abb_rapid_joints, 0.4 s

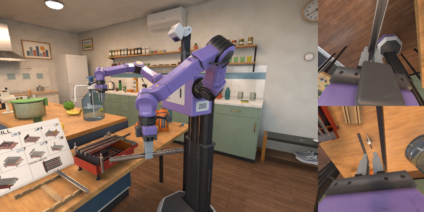R joints 154 56 17 88 93 95 -44, 502 -458 334, 0 0 -100, 41 -91 0, 16. L joints 144 38 12 101 -31 -63 22, 502 340 234, 0 0 -100, -26 -96 0, 17. Torso joints 836. Base. Camera 762 863 540, -50 -84 -20, -86 51 -1
T_ROB_R: MoveAbsJ [153.6,56.0,17.3,88.2,92.8,94.8,-44.4], vmax, fine, tool0;
T_ROB_R: g_MoveTo 16.1;
T_ROB_L: MoveAbsJ [144.0,37.7,12.1,101.4,-31.2,-63.3,22.3], vmax, fine, tool0;
T_ROB_L: g_MoveTo 17.4;
Set_torso [835.7];
Set_base [0.0,0.0,0.0];

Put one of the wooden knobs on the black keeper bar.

T_ROB_R: MoveAbsJ [154.1,56.3,17.0,88.5,92.6,94.8,-44.4], vmax, fine, tool0;
T_ROB_L: MoveAbsJ [144.4,37.6,12.0,101.7,-31.2,-63.3,22.5], vmax, fine, tool0;
T_ROB_L: g_MoveTo 0.4;
Set_base [0.0,0.0,-14.1];
